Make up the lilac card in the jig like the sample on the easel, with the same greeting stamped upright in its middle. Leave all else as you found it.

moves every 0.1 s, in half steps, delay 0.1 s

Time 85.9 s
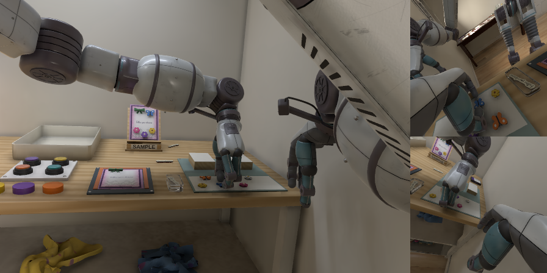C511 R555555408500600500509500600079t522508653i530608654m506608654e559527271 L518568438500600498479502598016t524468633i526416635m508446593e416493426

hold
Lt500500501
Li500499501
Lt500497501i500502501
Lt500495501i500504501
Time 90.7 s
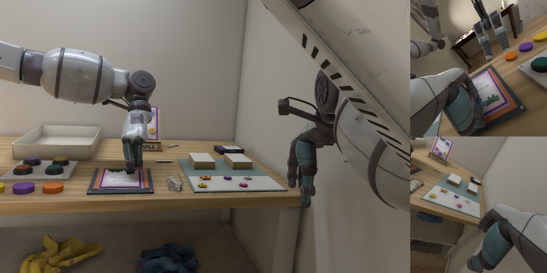C511 R555555408500600500509500600079t522508653i530608654m506608654e559527271 L456567449500600498475502597007t524462633i527425635m508444581e355493432

Li500499500
Lt500501500
Lt500502501i500498500
Lt500502500
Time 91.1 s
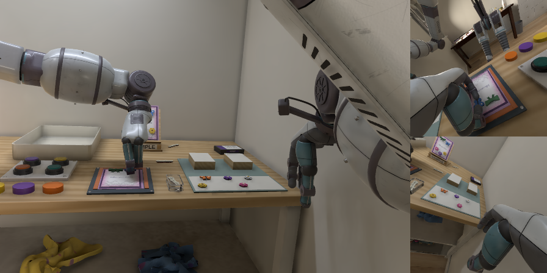C511 R555555408500600500509500600079t522508653i530608654m506608654e559527271 L456568449500600498475502597008t524463632i527424635m508444581e355494432

Lt500506501i499495499m500500501
Lt500505500i499492500m500501506
Lt500502500i499494500m500501509
Lt500499500m500501508
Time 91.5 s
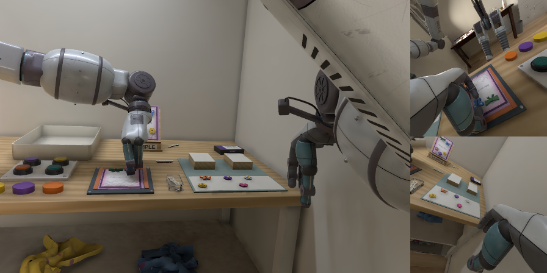C511 R555555408500600500509500600079t522508653i530608654m506608654e559527271 L456568449500600497475503597016t524468633i526419635m508445583e355494432

L499492503m500500506
L498480507
L495478517m500500502e498482507
L493492528
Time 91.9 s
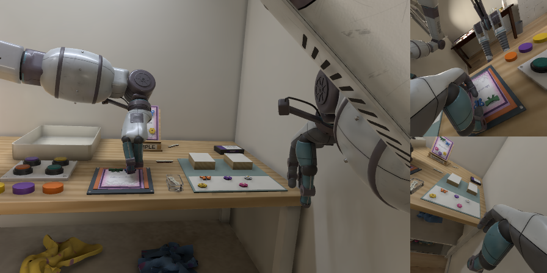C511 R555555408500600500509500600079t522508653i530608654m506608654e559527271 L455566450500600497475503597016t524467633i526416635m508446592e355493432

L494508530
L497518516
L499516504
hold
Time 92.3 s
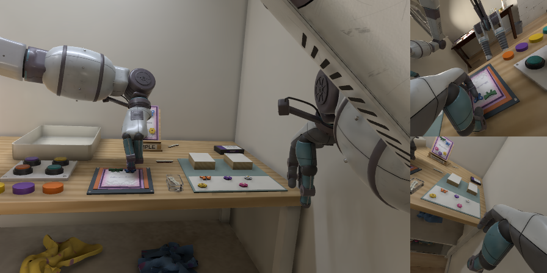C511 R555555408500600500509500600079t522508653i530608654m506608654e559527271 L455566455501600497475503597016t524467633i526416635m508446592e356492433

Li499500501
hold
Li499500502
L498500501t500501500i499498502
L501478502
